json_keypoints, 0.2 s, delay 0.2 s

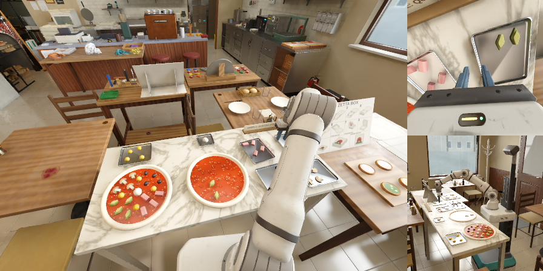R 621 -365 919, 0 0 -100, -9 -100 0, 28. Base. Camera 7 143 1535, 74 -7 -67, -9 -100 0
{"arm": {"points": [621.6, -365.2, 1038.6, 623.2, -341.5, 918.6, 619.1, -389.4, 918.7]}, "base": [0.0, 0.0, 0.000]}

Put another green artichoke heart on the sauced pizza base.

{"arm": {"points": [664.3, -445.7, 1026.6, 664.2, -423.2, 906.3, 664.9, -471.3, 906.9]}, "base": [0.1, 0.0, 0.000]}
